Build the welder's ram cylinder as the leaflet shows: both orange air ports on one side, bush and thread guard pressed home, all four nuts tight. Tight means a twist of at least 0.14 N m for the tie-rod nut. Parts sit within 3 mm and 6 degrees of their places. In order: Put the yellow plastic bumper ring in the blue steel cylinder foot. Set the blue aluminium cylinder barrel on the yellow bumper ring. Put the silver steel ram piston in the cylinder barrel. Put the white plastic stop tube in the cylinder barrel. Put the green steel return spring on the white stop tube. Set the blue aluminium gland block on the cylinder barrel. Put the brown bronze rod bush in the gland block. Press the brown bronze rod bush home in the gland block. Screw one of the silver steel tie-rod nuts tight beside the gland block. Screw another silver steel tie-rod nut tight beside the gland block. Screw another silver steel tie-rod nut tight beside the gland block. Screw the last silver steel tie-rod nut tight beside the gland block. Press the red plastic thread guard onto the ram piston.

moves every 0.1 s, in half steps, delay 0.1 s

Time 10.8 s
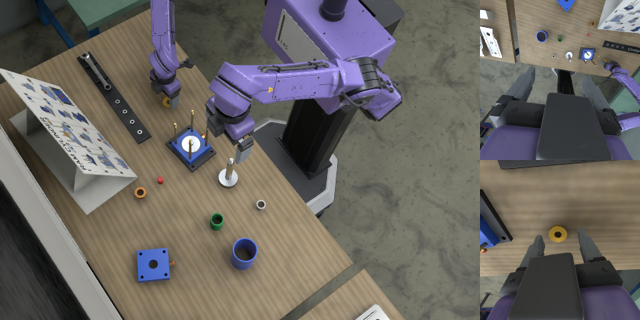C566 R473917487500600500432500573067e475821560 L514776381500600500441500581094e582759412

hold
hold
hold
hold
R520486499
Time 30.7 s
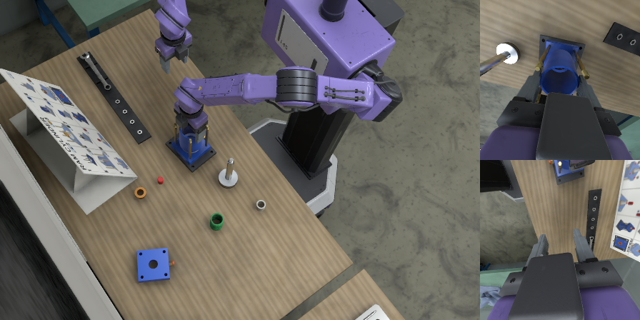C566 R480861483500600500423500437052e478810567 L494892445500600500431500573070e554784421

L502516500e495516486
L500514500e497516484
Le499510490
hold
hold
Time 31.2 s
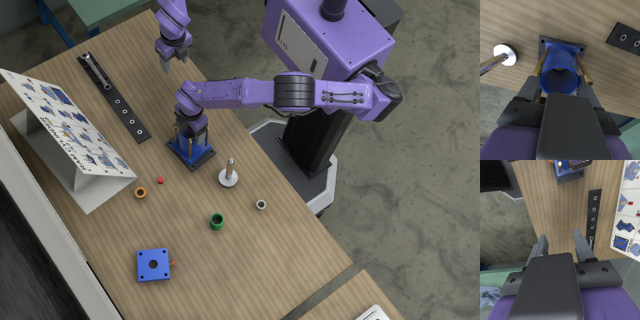C566 R481861483500600500423500437052e478810567 L494895445500600500431500573070e553787419

hold
L500502500500500500512
hold
hold
L502500500
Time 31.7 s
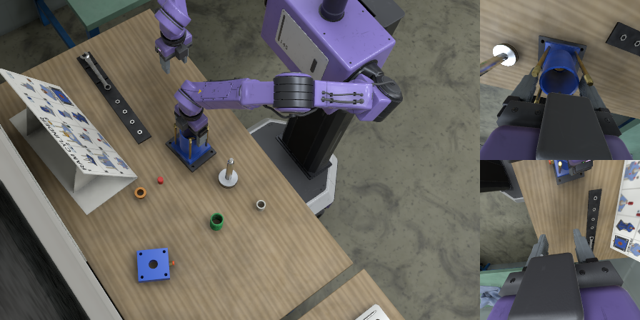C566 R480861483500600500423500437052e478810567 L494896445500600500431501573082e553787419

hold
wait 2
L500476500
L500450500
L500418500
L504398496500500500497e537446488
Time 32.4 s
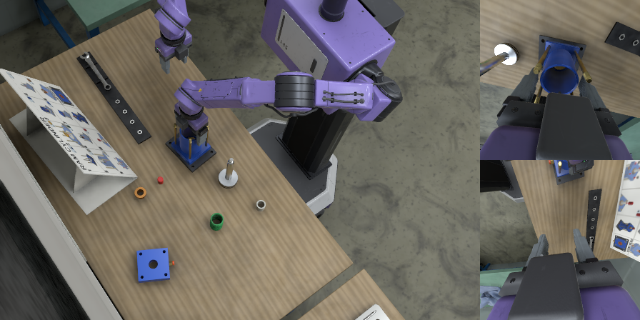C566 R480861483500600500423500437052e478810567 L494891445500600500431500573082e555783419

L517394489e547442479
L534404474500500500490
L561432449
L584458429500500500490
L605480414e590454435
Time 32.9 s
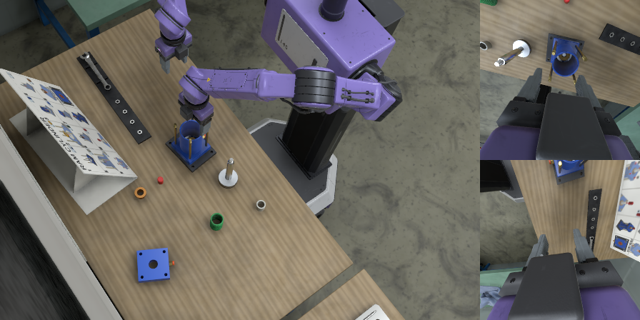C566 R480861483500600500423500437052e478810567 L500873440499600500431500573058e567771412

L613494408500500498491
L609510412
L597524421
L571538444
L544546466e513510475
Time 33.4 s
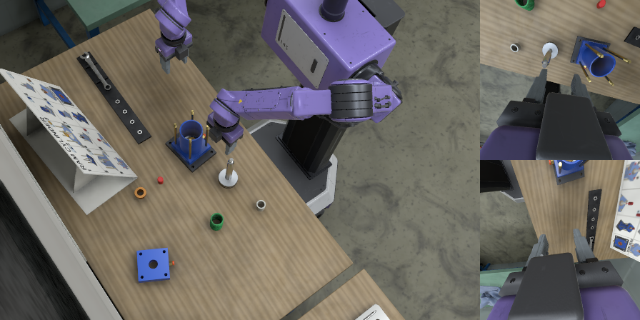C566 R481861483500600500423500437052e478810567 L520873422499600500431500573050e583765401

L521536485e497512484
L508522494e495508490
Le498502498
hold
hold
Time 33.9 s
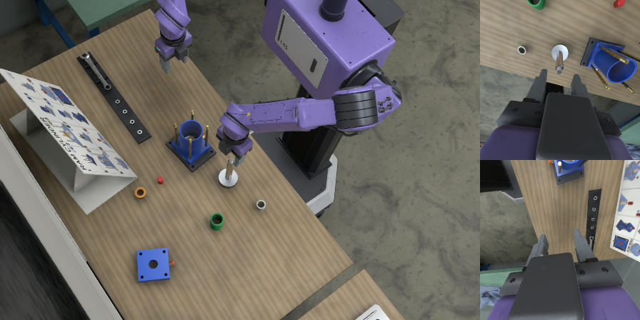C566 R480861483500600500423500437052e478810567 L524878419500600500431500573050e583767399

hold
hold
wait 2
L500514500
L502528498
L502544498
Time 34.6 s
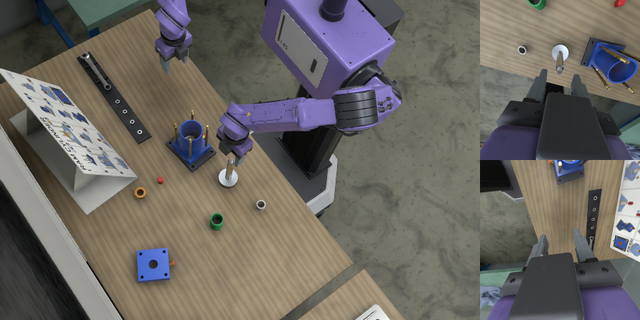C566 R481861483500600500423500437052e478810567 L524879419500600499431500573050e582767399

L500552500
L500556500
L500556500
L502550500
L502542500
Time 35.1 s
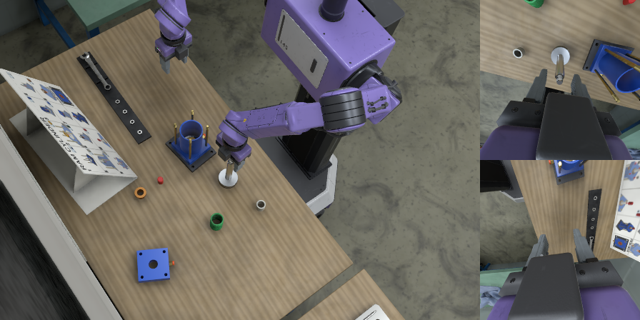C566 R480861483500600500423500437052e478810567 L524890419500600500431501573050e575772400

L500526500
hold
hold
hold
L502500500500500500460
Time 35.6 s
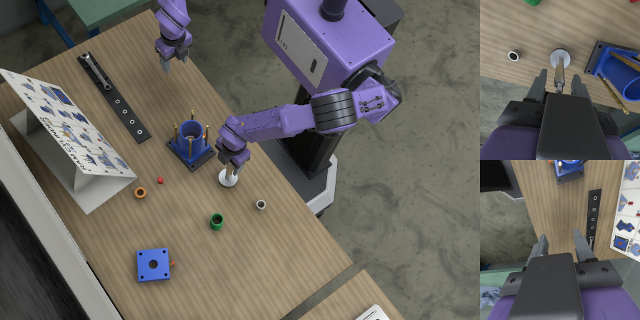C566 R481861483500600500423500437052e478810567 L524894419500600500431500573050e573773401

L500500500502500500460
L500500500502500500462
hold
hold
hold
hold
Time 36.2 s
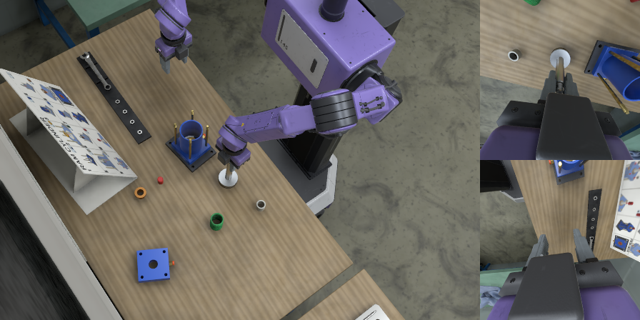C566 R481861483500600500423500437052e478810567 L524894419500600500431500573019e573773400

hold
L500482500
L500460500e527482491
L498426500e547468491
L498402504e558458493
L494384508e562456500
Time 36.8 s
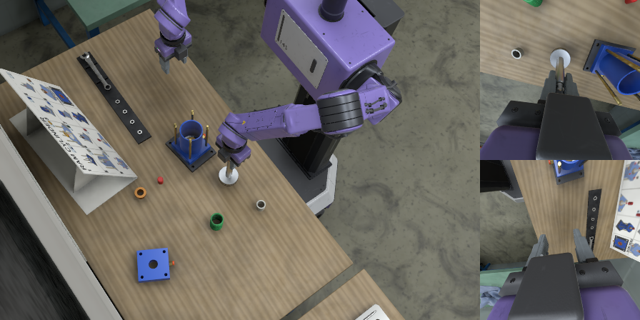C566 R480861483500600500423500437052e478810567 L524886419501600501431500573019e578770399

L487376513e560458505
L477376521e547464515
L464380528e531470522
L447386543e508476533
L433392556e486482541
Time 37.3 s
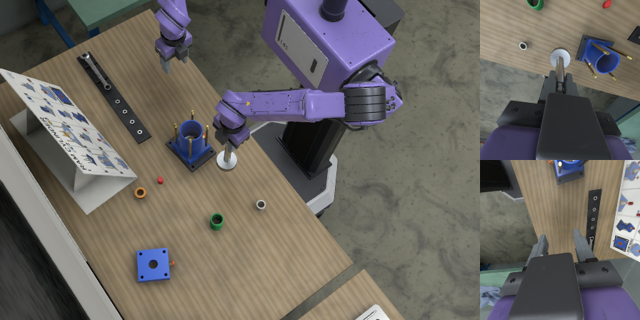C566 R481861483500600500423500437052e478810567 L519862423501600500431500573019e587762402

L416404571e459492552
L405418579e443500559
L405436581e434510560
L414454575e437516557
L430480560
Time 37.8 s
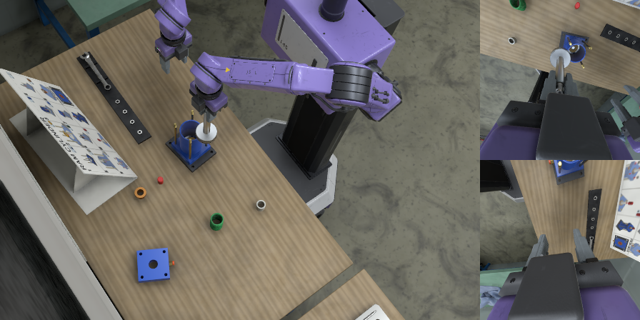C566 R480861483500600500423500437052e478810567 L502846438501600500431501573019e576763413

L447508545
L466540528
L481564515
L492568506
L500560502
